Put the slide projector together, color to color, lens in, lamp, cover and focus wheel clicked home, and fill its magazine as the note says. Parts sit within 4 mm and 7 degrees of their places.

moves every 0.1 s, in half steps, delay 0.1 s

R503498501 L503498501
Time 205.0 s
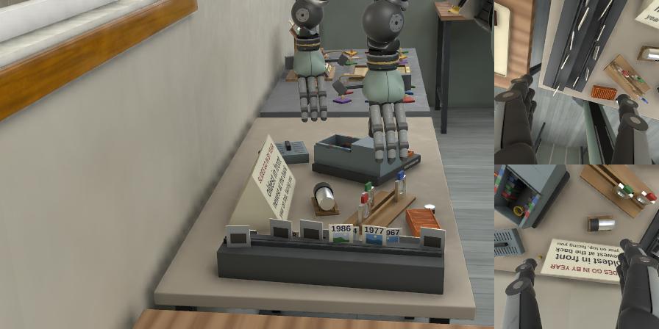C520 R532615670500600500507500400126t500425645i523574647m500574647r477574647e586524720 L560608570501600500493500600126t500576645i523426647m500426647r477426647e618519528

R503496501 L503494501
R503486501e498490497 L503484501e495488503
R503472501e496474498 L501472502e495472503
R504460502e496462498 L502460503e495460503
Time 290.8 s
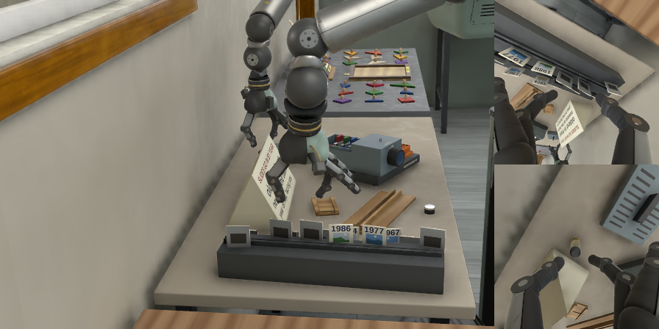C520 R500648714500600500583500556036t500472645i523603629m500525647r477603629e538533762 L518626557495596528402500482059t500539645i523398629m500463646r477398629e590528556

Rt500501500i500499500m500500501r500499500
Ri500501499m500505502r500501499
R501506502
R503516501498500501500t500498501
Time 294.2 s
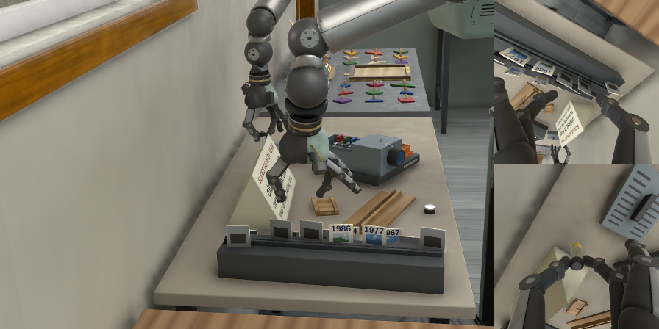C520 R501642714499600499583501556015t500483644i523579645m500516646r477579645e539530765 L519626557495596528402500482059t500539645i523398629m500463646r477398629e590528556

R546416508500492500500
R569440511501490497500
R592466512501486497500
R612484514500484500500
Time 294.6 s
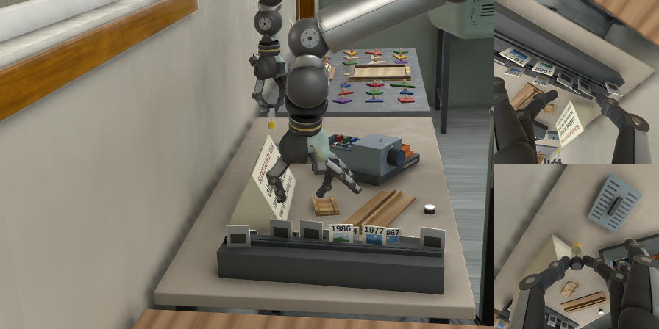C520 R510624715500600499580501560015t500483644i523579645m500516646r477579645e542517773 L519626557495596528402500482059t500539645i523398629m500463646r477398629e590528556

R622498516500482500500e515492538
R622504516499480498500e511496524
R612518514501482497500
R589538511502486499500
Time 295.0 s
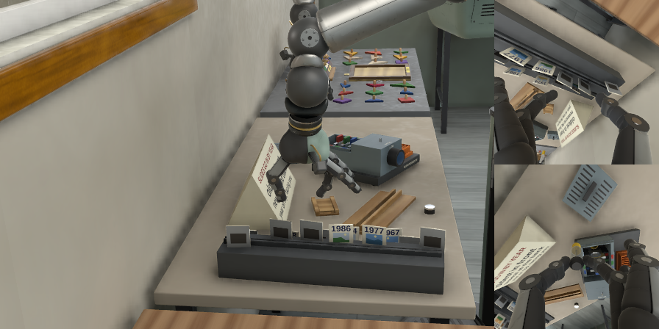C520 R536623718499600500571501571015t500483644i523579645m500516646r477579645e545514781 L519626557495596528402500482059t500539645i523398629m500463646r477398629e590528556

R565560509499490498500
R538574506499494498500
R519572505
R508562502
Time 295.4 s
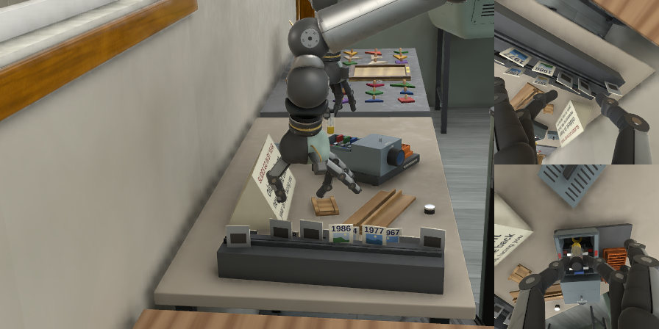C520 R550635720500600500565500576015t500483644i523579645m500516646r477579645e544523781 L519626557495596528402500482059t500539645i523398629m500463646r477398629e590528556

R502544503
R501524502
R504510502
Re497496495
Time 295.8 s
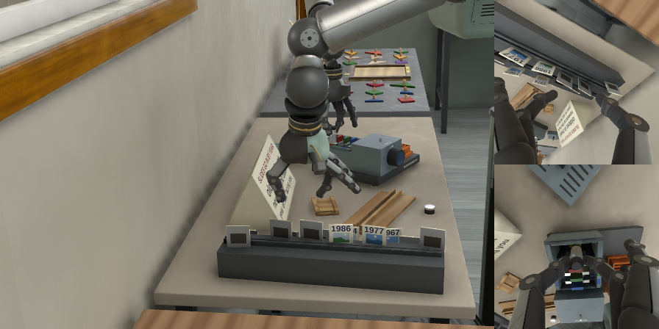C520 R551646720501600500565500576015t500483644i523579645m500516646r477579645e543531779 L519626557495596528402500482059t500539645i523398629m500463646r477398629e590528556

R501498502
hold
hold
hold
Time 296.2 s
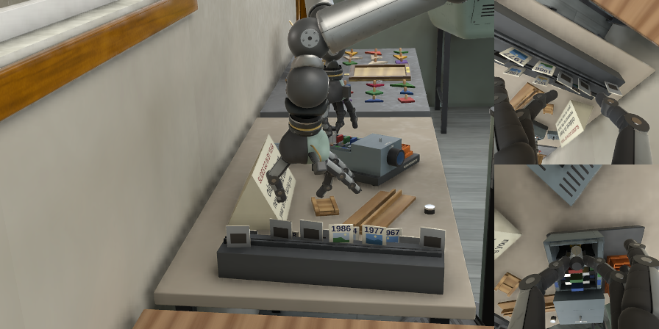C520 R551646720500600500565500576015t500483644i523579645m500516646r477579645e543530779 L519626557495596528402500482059t500539645i523398629m500463646r477398629e590528556

R501500502
R497502499
R496504498
R499506498502500499500
R500508500
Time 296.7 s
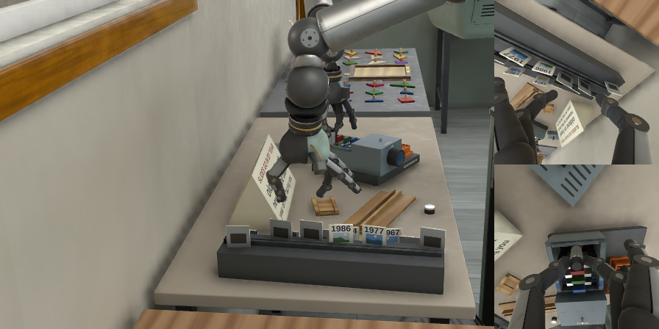C520 R550647719501600500565500576015t500483644i523579645m500516646r477579645e543531778 L519626557495596528402500482059t500539645i523398629m500463646r477398629e590528556

R501510502
R501510502
R502510503
R504510502
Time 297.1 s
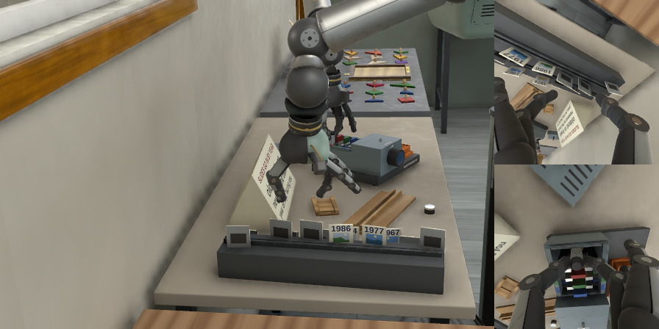C520 R550649719501600501565499576015t500483644i523579645m500516646r477579645e542533777 L519626557495596528402500482059t500539645i523398629m500463646r477398629e590528556

R503508501e501516506
R501506502e502514503
Re502510503
hold
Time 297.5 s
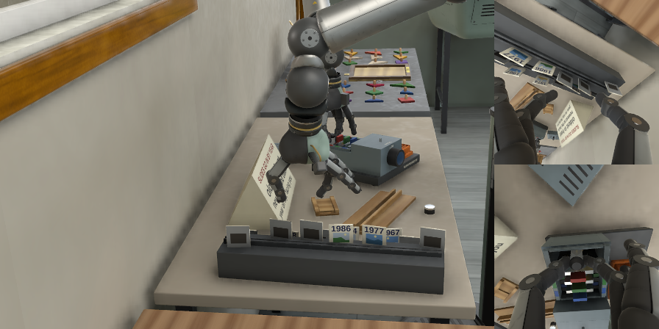C520 R550651719501600501565499576015t500483644i523579645m500516646r477579645e542535778 L519626557495596528402500482059t500539645i523398629m500463646r477398629e590528556

hold
hold
Rt500516493i500502499m500475488r500502499
R501502502t500525487m500463478
R501504502t500526487i500501500m500462477r500501500
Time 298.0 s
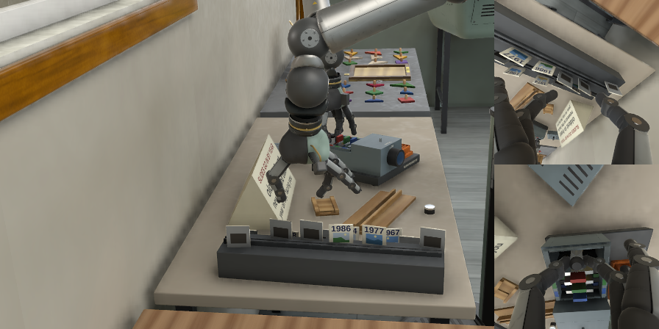C520 R550651719501600501565499576015t500483644i523579645m500515646r477579645e543536778 L519626557495596528402500482059t500539645i523398629m500463646r477398629e590528556

R503506501i500499500r500499500
R503510501m500462477
R502514503
R502518503
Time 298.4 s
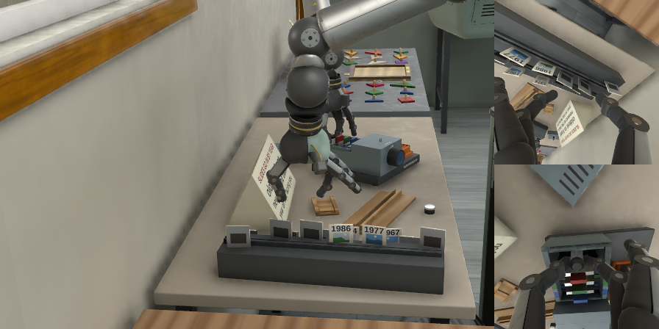C520 R550652719501600501565499576013t500484644i523578645m500515646r477578645e543536778 L519626557495596528402500482059t500539645i523398629m500463646r477398629e590528556

R502522503t500525487i500499500m500461476r500499500
R502522503
R502522503
R503522505500500500500
hold
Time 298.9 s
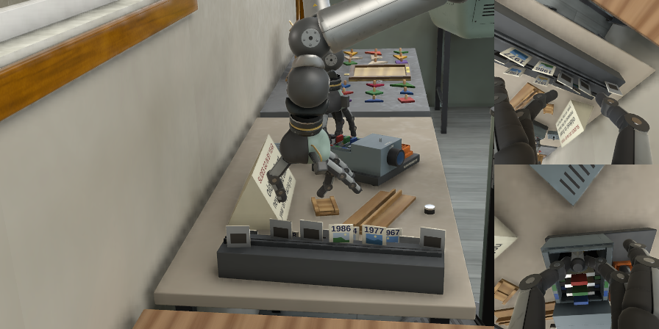C520 R550652719500600501565499576013t500485642i523577645m500516645r477577645e543537777 L519626557495596528402500482059t500539645i523398629m500463646r477398629e590528556

hold
R503510505t500520491m500465482
R503500505t500517493m500469486r500500501
R502496503t500515494m500472488
R502494503t500514494m500474489
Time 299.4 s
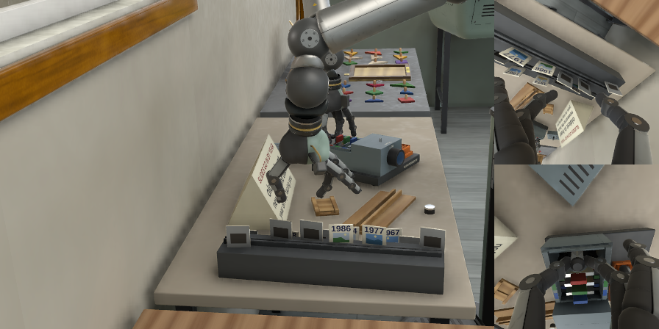C520 R550652719501600501565499576014t500484643i523577645m500516645r477578645e543537778 L519626557495596528402500482059t500539645i523398629m500463646r477398629e590529556

Rt500513495m500476490
Rt500513495m500478491
Rt500513495m500479491
Rt500512495
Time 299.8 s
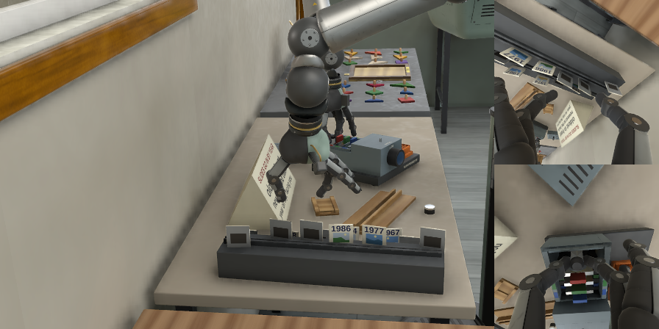C520 R550652719501600501565499576015t500483644i523577645m500516646r477577646e543537778 L519626557495596528402500482059t500539645i523398629m500463646r477398629e590528556

Rt500509497m500485494
Rt500503499m500495498
Rt500499500m500501500
hold
Rt500499500
Rm500500499
Rt500497500i500503499m500503500r500503498
Rt500492500i500510495m500507500r500510495
Rt500493500i500513493r500515491
Ri500517490m500504500r500516490
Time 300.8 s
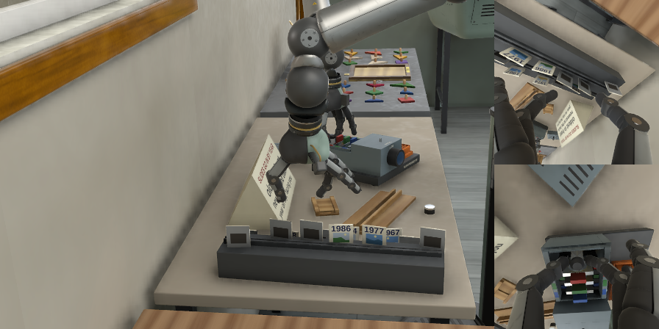C520 R550651719501600501565499576027t500477645i523583642m500522646r477583643e543536778 L519626557495596528402500482059t500539645i523398629m500463646r477398629e590528556

R503498501i500514491m500501500r500513491
R503484501i500511492r500510493
R503470501r500507495
R502466503i500504497
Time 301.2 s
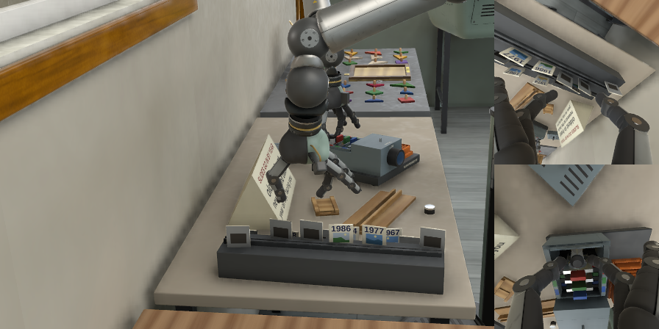C520 R550649719501600501565499576033t500474645i523600632m500525646r477600632e543535778 L519626557495596528402500482059t500539645i523398629m500463646r477398629e590528556

R502468503r500502498
R501480502i500501499e497482499
hold
hold
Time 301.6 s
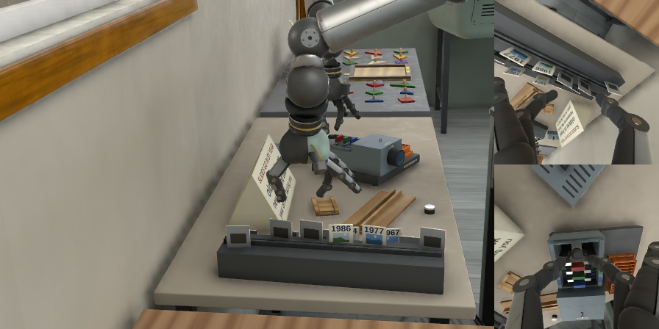C520 R550644719501600501565499576033t500474645i523602630m500525646r477601631e543531779 L519626557495596528402500482059t500539645i523398629m500463646r477398629e590528556

Rr500503497
Rt500501500m500499500r500502498
R496498509500506500500m500498500
R485498518500512500500t500505499i500498502m500492498r500501499
R469496531498522501500t500502500i500501500m500498500r500502498
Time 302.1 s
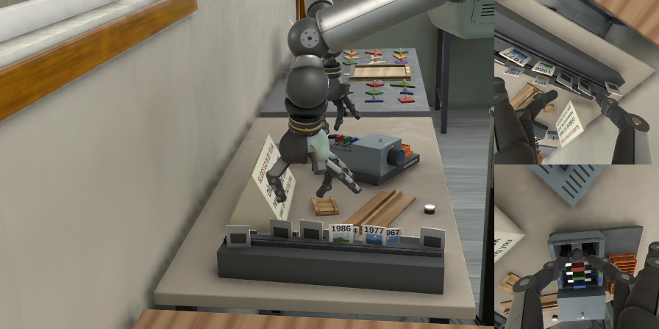C520 R549644720501600501566499575032t500474645i523602629m500524646r477600631e543531780 L519626557495596528402500482059t500539645i523398629m500463646r477398629e590528556

R457496545498534501500t500503499i500499500m500496499
R438496561500548500500t500507498i500497502m500490497r500499500
R426496572500558500500t500500501i500501499m500500501r500503497
R423504574498562501500i500502498m500504502
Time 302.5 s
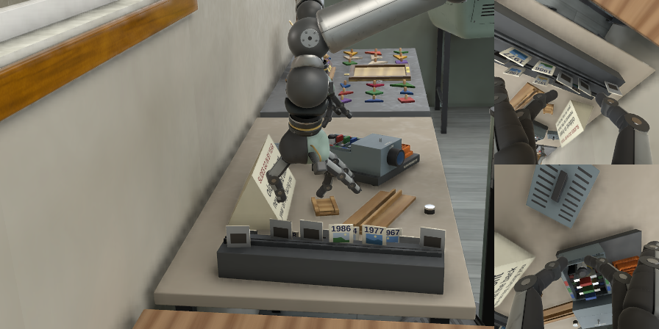C520 R539643729501600500583499556021t500478644i523599632m500517645r477599633e547530789 L519626557495596528402500482059t500539645i523398629m500463646r477398629e590528556

R430516567499556503500i500503498r500504497e517508530
R446528554501542502500i500504496r500504496
R459534542501532502500r500504496
R477538525500520500500
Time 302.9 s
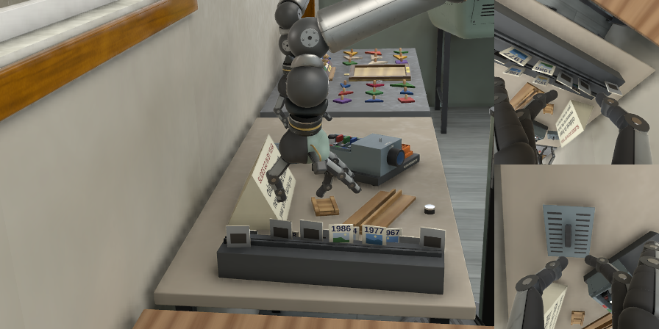C520 R524646743500600499598500518026t500477645i523600632m500521647r477600632e552532796 L519626557495596528402500482059t500539645i523398629m500463646r477398629e590528556

R491536512500508500500
R498524504
R501512502
R503504501
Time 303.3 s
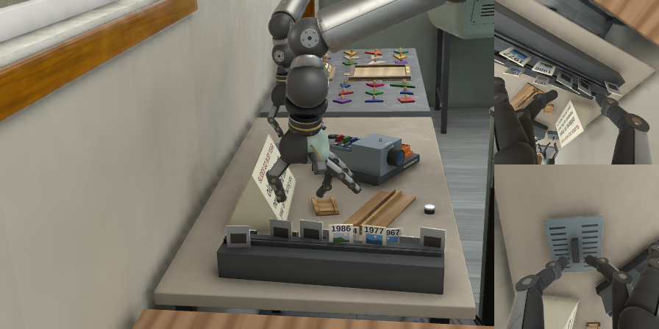C520 R520654746500600499600500509026t500477645i523602629m500521647r477602629e552536796 L519626557495596528402500482059t500539645i523398629m500463646r477398629e590528556

hold
hold
R503506501
R503516501
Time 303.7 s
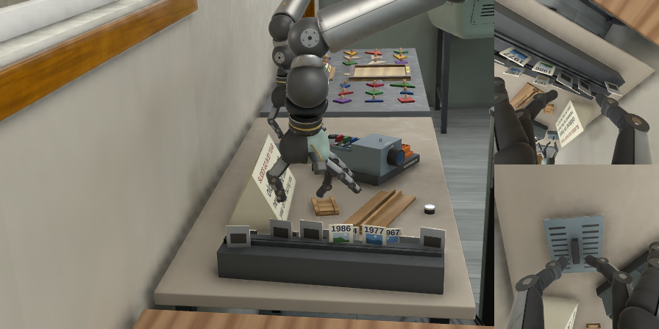C520 R520655746500600500600500509026t500477645i523602629m500521647r477602629e551537796 L519626557495596528402500482059t500539645i523398629m500463646r477398629e590528556

R503526501
R501532502e502536496
R501526502
R502514503
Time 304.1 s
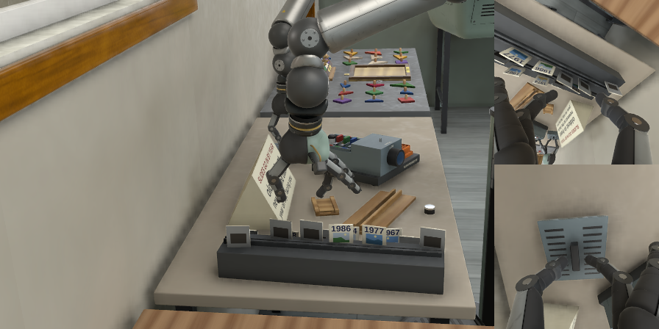C520 R520661746500600500600500509026t500477645i523602629m500521647r477602629e551541795 L519626557495596528402500482059t500539645i523398629m500463646r477398629e590528556

hold
R503500501
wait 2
Rt500502500m500498500
Rt500505500m500495500
Rt500505500m500495500
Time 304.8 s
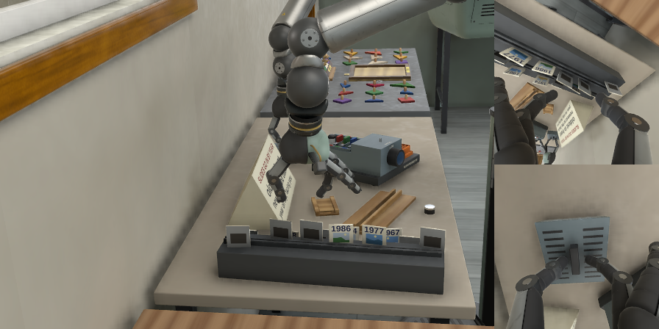C520 R520662746500600499600500509026t500477645i523602629m500521647r477602629e552543795 L519626557495596528402500482059t500539645i523398629m500463646r477398629e590528556

Rt500505500m500494500
Rt500505500m500494500
Rt500505500m500494500
R503500501500502500500t500505500m500494500
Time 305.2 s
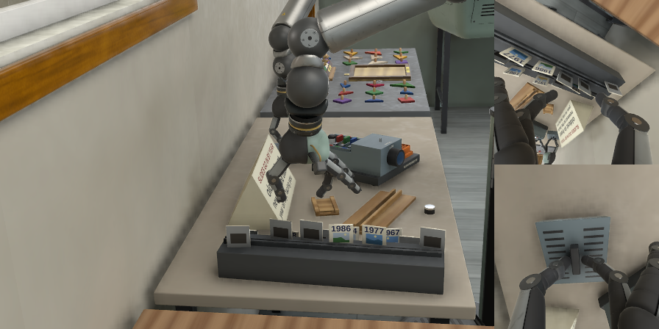C520 R520662746500600499600500509014t500483645i523602629m500514647r477602629e552543795 L519626557495596528402500482059t500539645i523398629m500463646r477398629e590528556

Rt500502499m500497499
Rt500504498i500498502m500493497r500498502
Rt500507496i500495504m500488494r500495504
R501498502t500509496i500494505m500487494r500494505
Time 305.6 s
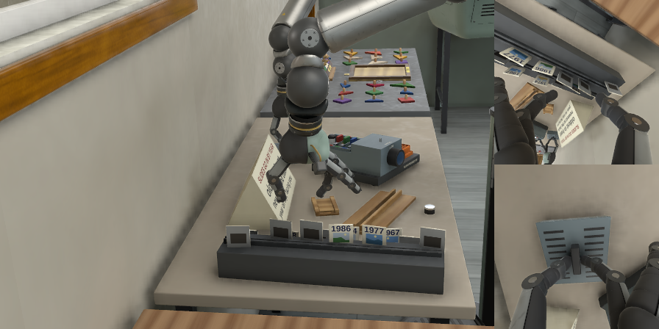C520 R520662746500600500600500508010t500484645i523602629m500512647r477602629e552543795 L519626557495596528402500482059t500539645i523398629m500463646r477398629e590528556

R501498502i500494505m500487494r500494505
Ri500494505r500494505
Ri500493505r500493505
Ri500493504r500493504
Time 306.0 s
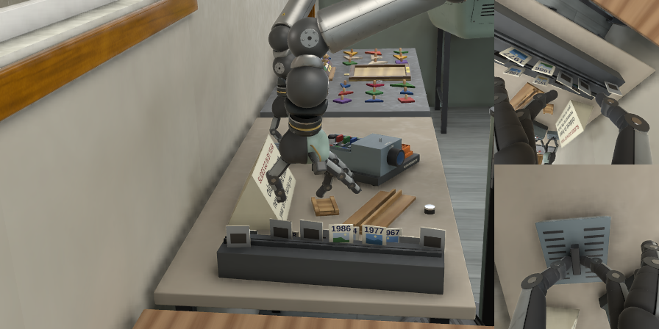C520 R520662746500600500600500508008t500485645i523595635m500511646r477595635e552543794 L519626557495596528402500482059t500539645i523398629m500463646r477398629e590528556

Ri500493504r500493504
R501490502i500493504r500493504
R501480502i500493504r500493504
R503458501i500493503r500493504
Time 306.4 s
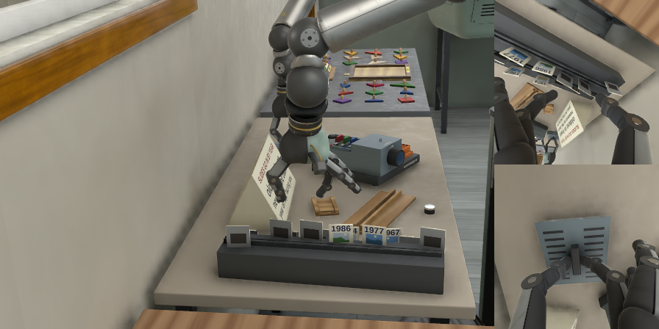C520 R520662746500600500600500508008t500485645i523587640m500511646r477587640e552543795 L519626557495596528402500482059t500539645i523398629m500463646r477398629e590528556

R503434501i500494503r500494503
R504412500500498500500
R512400493500494500500
R526406481500486500500e505448509 Le492502502
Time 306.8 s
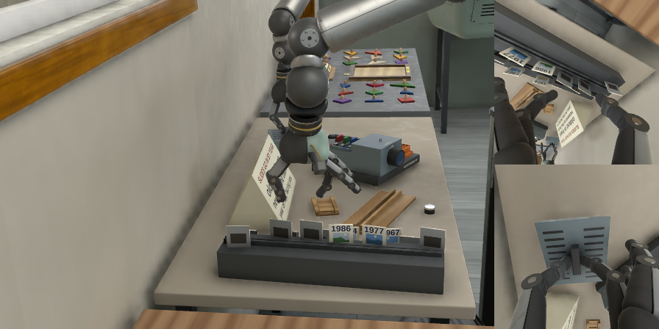C520 R520648746500600500600500509008t500485645i523579644m500511646r477579644e553536799 L519626557495596528402500482059t500539645i523398629m500463646r477398629e590528556

R544426464500474500500e497458495
R565452444500462500500e488472484
R580472431500452500500
R590484423502444499500
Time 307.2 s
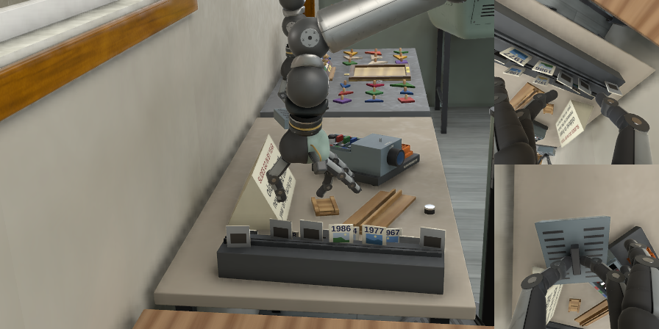C520 R530632738499600499596501527008t500485645i523579644m500511646r477579644e554527799 L519626557495596528402500482059t500539645i523398629m500463646r477398629e590528556

R592492420500444500500
R586500425499448498500
R574506437499456498500
R555512455500468500500
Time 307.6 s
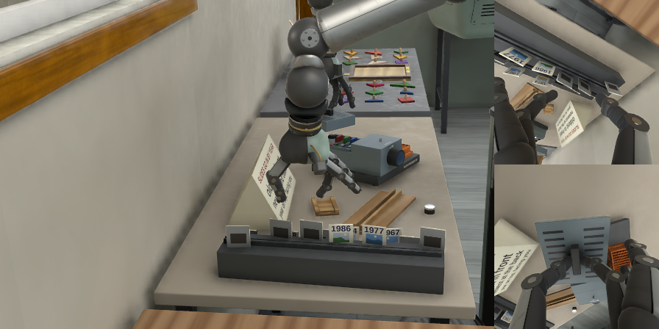C520 R549631721499600500577500564008t500485645i523579644m500511646r477579644e546527786 L519626557495596528402500482059t500539645i523398629m500463646r477398629e590528556

R538516474500480500500
R519514489499490498500
R506510499
R501504502e498500497
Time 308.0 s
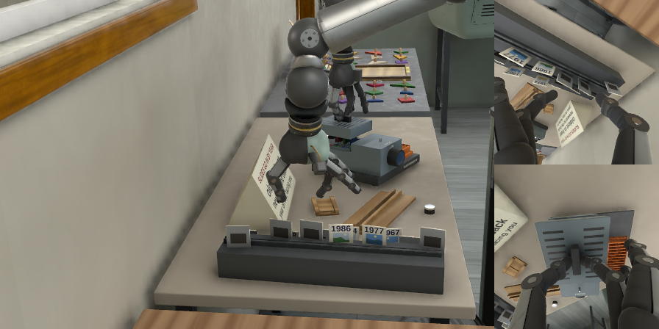C520 R558634714500600501564500576008t500485645i523579644m500511646r477579644e542530777 L519626557495596528402500482059t500539645i523398629m500463646r477398629e590528556

Re498496497
hold
hold
hold
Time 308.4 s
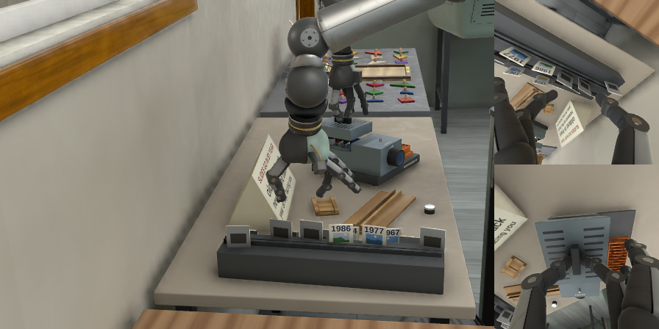C520 R557635714500600500564500576008t500485645i523579644m500511646r477579644e542530776 L519626557495596528402500482059t500539645i523398629m500463646r477398629e590528556

hold
R501500502501500502500
R501502502503500501500
R501506502
R501508502
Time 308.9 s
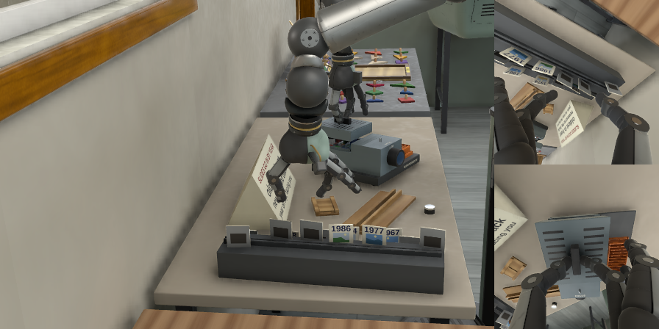C520 R557635714500600501564499576008t500485645i523579644m500511646r477579644e542530775 L519626557495596528402500482059t500539645i523398629m500463646r477398629e590528556

R503510501501500502500
R503510501
R503510501
R501508502
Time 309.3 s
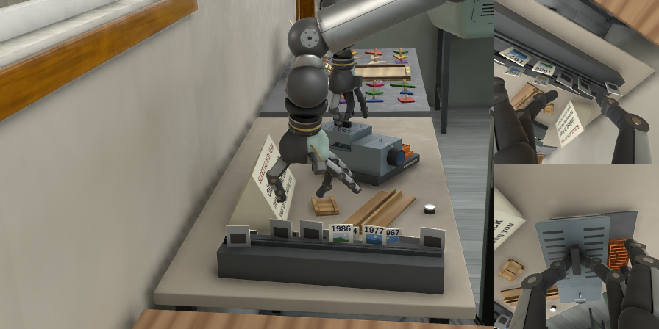C520 R557637713499600502564499576008t500485645i523579644m500511646r477579644e541532774 L519626557495596528402500482059t500539645i523398629m500463646r477398629e590528556

R502508503
R502510503
R501510502
R503510501
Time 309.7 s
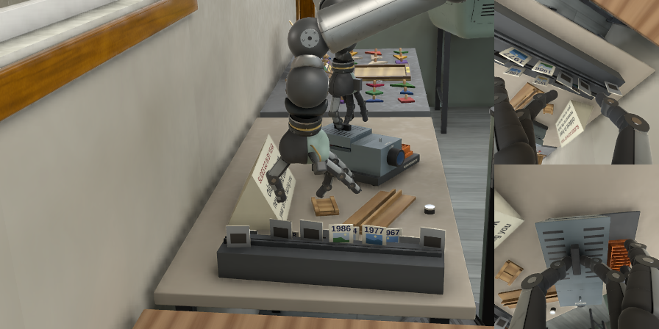C520 R557640713499600502564499576008t500485645i523579644m500511646r477579644e541534774 L519626557495596528402500482059t500539645i523398629m500463646r477398629e590528556

R504508502
R502506503
R501504502
hold
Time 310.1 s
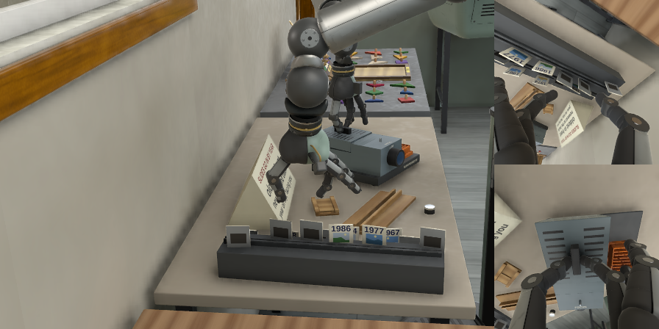C520 R557642714499600502564499576008t500485645i523579644m500511646r477579644e541535774 L519626557495596528402500482059t500539645i523398629m500463646r477398629e590528556

hold
R503500501t500511496i500501500m500483493
Rt500519492i500503499m500472485r500502499
R503504501t500525487i500501499m500464477
R503506501i500499500r500501500
R504510502i500498501r500499501
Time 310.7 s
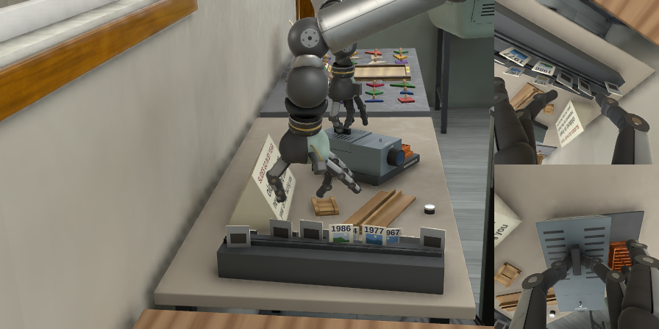C520 R557643713499600502565499576007t500487644i523580644m500511646r477580644e541536774 L519626557495596528402500482059t500539645i523398629m500463646r477398629e590528556

R504516502m500464477r500498501
R504520502t500523488
R504524502
R505524504
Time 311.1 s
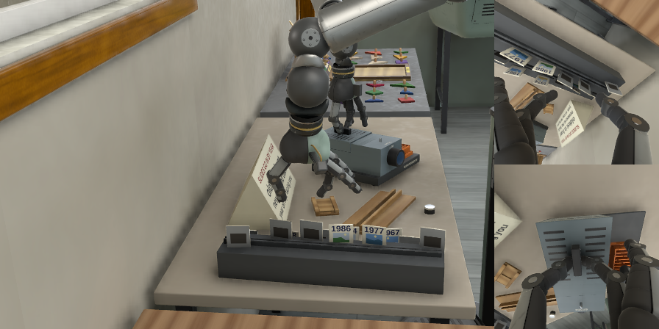C520 R557643713499600502564499577006t500488643i523579645m500512645r477578645e541536774 L519626557495596528402500482059t500539645i523398629m500463646r477398629e590528556

R505524504
hold
R505524504
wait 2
R505510504t500519491i500499500m500467482r500499500
R505500504t500516493m500471486
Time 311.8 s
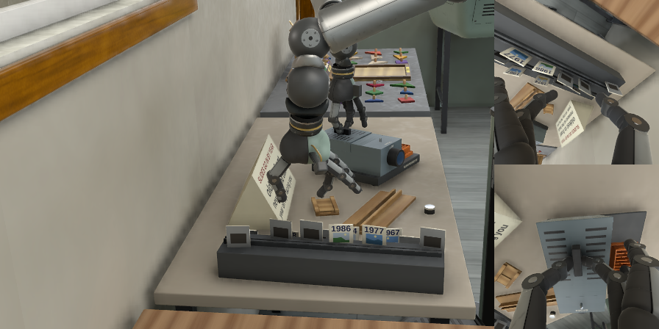C520 R557643713499600502564499577006t500488643i523578645m500512645r477578645e541536774 L519626557495596528402500482059t500539645i523398629m500463646r477398629e590528556

R505496504t500515494m500473488
R505494501t500514494m500475488
R505494501t500514494m500477489
Rt500514494m500478489
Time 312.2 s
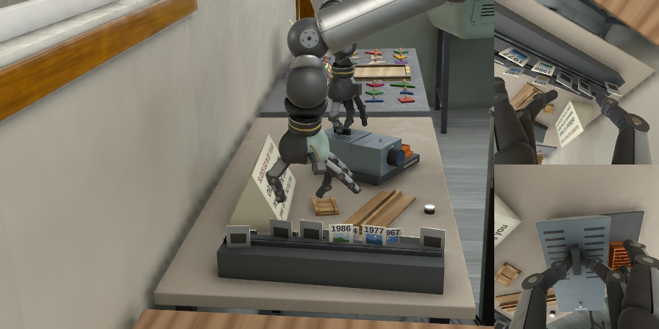C520 R557643713499600502565499576007t500486644i523577645m500511646r477577645e541536774 L519626557495596528402500482059t500539645i523398629m500463646r477398629e590528556

Rt500513494m500479490
Rm500480490
R503498501m500480491
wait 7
Rt500513495m500481491
Rt500506498m500491497
Rt500499500m500499500
Rm500501500
R501500502
Rt500500499m500501499
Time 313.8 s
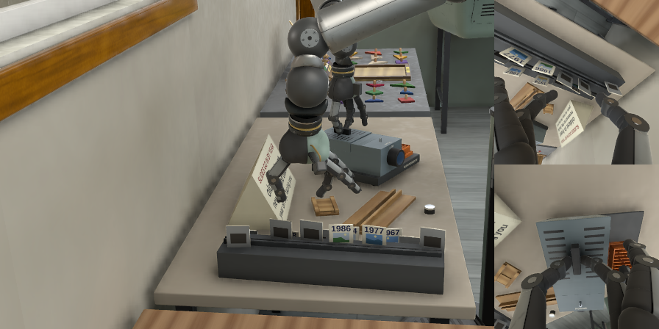C520 R557643713499600502564499576011t500484645i523577645m500513647r477577645e541536774 L519626557495596528402500482059t500539645i523398629m500463646r477398629e590528556

Rt500498500i500502499m500501500r500502499
Rt500494500i500505498m500506500r500505498
Rt500492500i500512494m500508500r500512494
Rt500494500i500514492r500514492
Rt500497500i500513492m500503500r500513492
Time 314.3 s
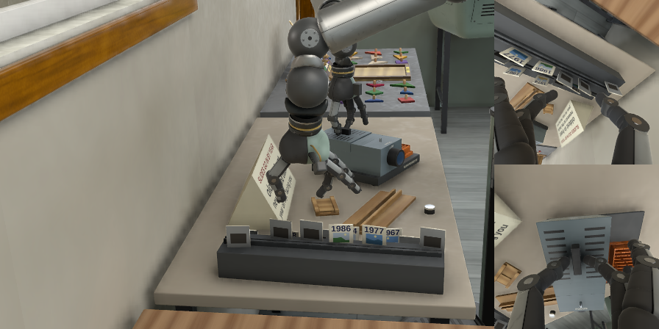C520 R557643713499600502564499576023t500479645i523585641m500520647r477585641e541536774 L519626557495596528402500482059t500539645i523398629m500463646r477398629e590528556

Ri500512492m500501500r500512492
Ri500509493r500509493
Ri500506495r500507495
Ri500503497
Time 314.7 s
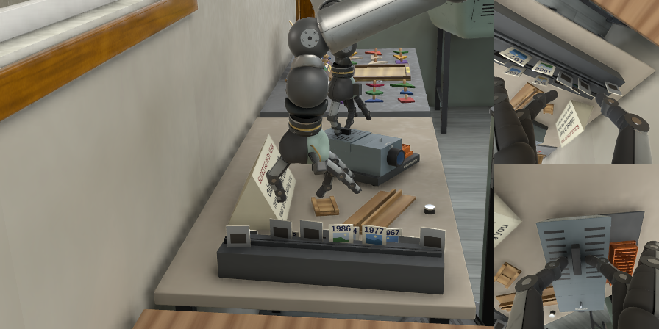C520 R557643713499600502564499576027t500477645i523599632m500521647r477599632e541536774 L519626557495596528402500482059t500539645i523398629m500463646r477398629e590528556

hold
hold
Rr500501499 L515508510
L530522520
L551538533
